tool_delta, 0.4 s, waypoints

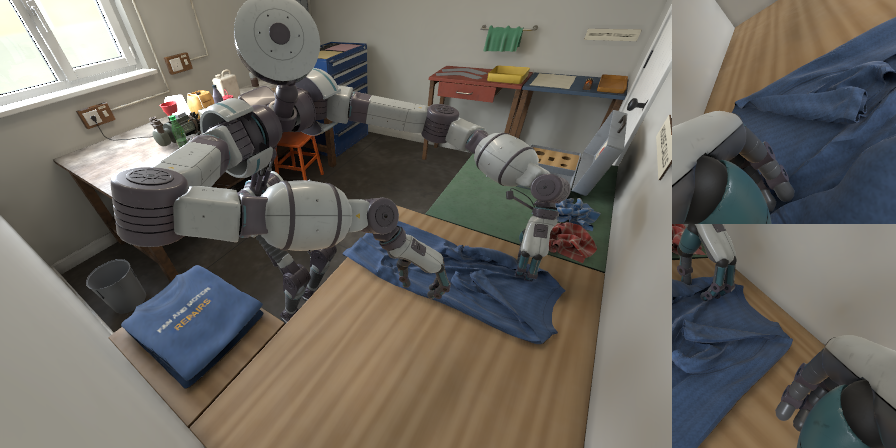R 169 666 541, 0 100 0, 93 0 -38, 46, tips 21 24 153, 30 91 154, 6 91 154. L 524 774 680, 2 100 4, 36 -4 93, 33, tips 21 -31 153, 30 -85 154, 6 -85 154. Base. Camera 797, -5 63 77, 100 8 0

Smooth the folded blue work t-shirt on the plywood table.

R500501501500500500501t500500500i500500500m500500500 L500494503500500500482t501488497i500508498m500504499
